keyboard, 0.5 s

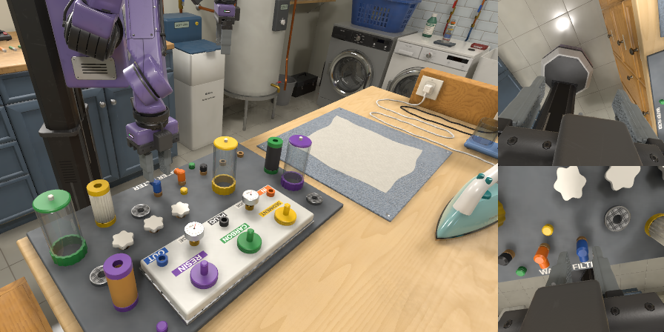R -171 429 582, 0 100 -1, -70 -1 -72, 31. L -61 262 1052, 0 100 0, 22 0 -98, 94. Base. Camera 509, 5 56 83, 100 -8 0

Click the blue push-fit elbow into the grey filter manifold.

R> a2 f32 w1 k2 l2
